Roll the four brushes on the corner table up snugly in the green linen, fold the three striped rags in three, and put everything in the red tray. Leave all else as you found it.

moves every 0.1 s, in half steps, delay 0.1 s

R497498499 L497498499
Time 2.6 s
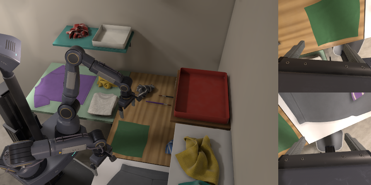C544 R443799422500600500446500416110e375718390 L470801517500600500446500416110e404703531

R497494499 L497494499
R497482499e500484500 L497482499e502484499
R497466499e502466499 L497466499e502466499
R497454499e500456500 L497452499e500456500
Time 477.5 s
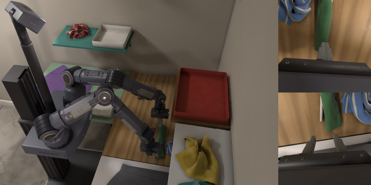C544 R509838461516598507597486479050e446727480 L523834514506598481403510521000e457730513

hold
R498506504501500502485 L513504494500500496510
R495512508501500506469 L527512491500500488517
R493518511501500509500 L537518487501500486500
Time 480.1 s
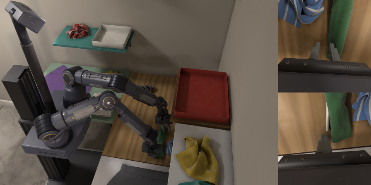C544 R508848466505600508598497479000e449739482 L533844510520596481405524520025e460738514

L498502501
hold
hold
hold
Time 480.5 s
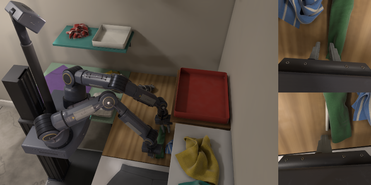C544 R508848466505600508598497479000e449739482 L533845511520596481405524520025e460739514

hold
L497502499
L499504498
L498504501
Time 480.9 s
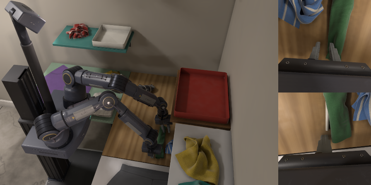C544 R508848466505600508598497479000e449739482 L533845510520596481405524520025e460739514

L498508501
hold
L496508500
hold
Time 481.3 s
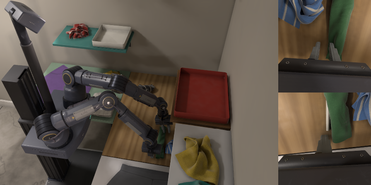C544 R508848466505600508598497479000e449739482 L533845510520596481405524520024e460739514

hold
hold
hold
R499498503
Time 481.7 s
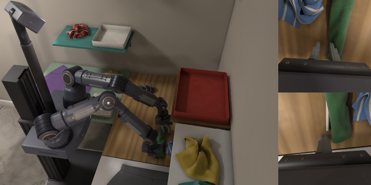C544 R508848466505600508598497479000e449739482 L533845510520596481405524520024e460740514

R500498507 L497506499
R501498509 L497504499
R501498509 L497502499
R501498509
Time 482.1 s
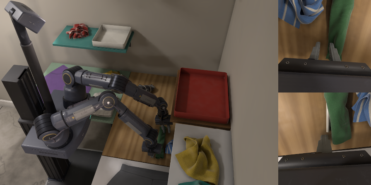C544 R508848467505600508598497479000e449739483 L533845510520596481405524520024e460740514

R502498511
R502498511
R502498511
R501498509
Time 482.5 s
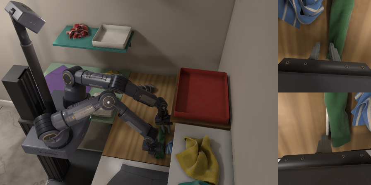C544 R509848470505600508598497479000e448740484 L533845510520596481405524521025e460739514

R501498509
R502500511
R502500511
R502498508
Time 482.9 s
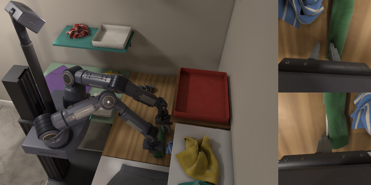C544 R510848472505600508598497479000e448740485 L533845510520596481405524521025e460739514

R503498510
R502498511
R502498511
R502498511
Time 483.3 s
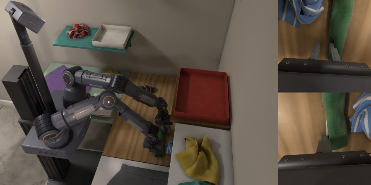C544 R510848474505600508598497479000e448741486 L533845510520596481405524521025e460739514

R502498511
R502498511
R502500511e502504496
R502500511e503502493
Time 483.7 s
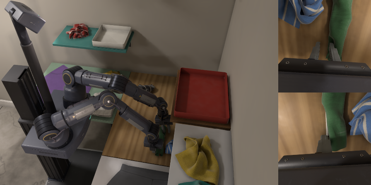C544 R511848476505600508598497479000e448742487 L533845510520596481405524521025e460739514

R501498509e502502496
R502498511e501502497
R502498511e502504496
Re502504496
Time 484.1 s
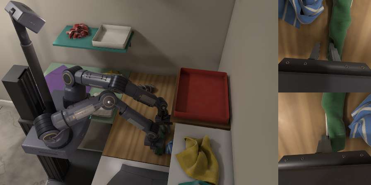C544 R512848478505600508598497479000e448742486 L533845510520596481405524521024e460739514

hold
hold
hold
hold
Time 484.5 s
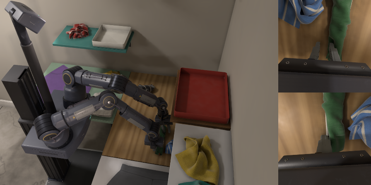C544 R512848479505600508598497479000e448742486 L533845510520596481405524521024e460740514

hold
hold
hold
hold
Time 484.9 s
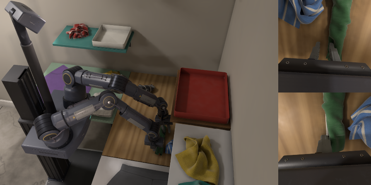C544 R512848479505600508598497479000e448742486 L533845510520596481405524521024e460739514

hold
hold
hold
hold
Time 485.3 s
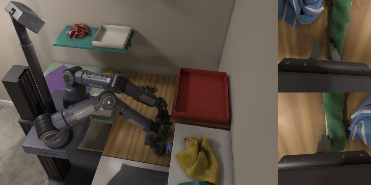C544 R512848479505600508598497479000e448742486 L533845510520596481405524521025e460739514

hold
hold
hold
hold
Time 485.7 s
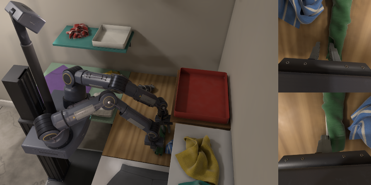C544 R512848479505600508598497479000e448742486 L533845510520596481405524521024e460739514

hold
hold
hold
hold
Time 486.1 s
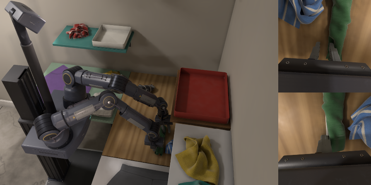C544 R512848479505600508598497479000e448742486 L533845510520596481405524521024e460739514

hold
hold
hold
R500498504
